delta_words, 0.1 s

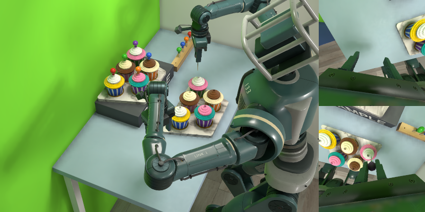R 141 1170 1421, 0 100 1, -11 -1 99, 21. L -21 1199 1034, 0 100 0, 82 0 57, 71. Base. Camera 1381, -1 72 70, 100 2 0

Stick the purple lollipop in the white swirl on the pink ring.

R right 6 down 4 near 13 cw 1 close 2 L left 14 down 9 near 16 tipaway 0 B500500500
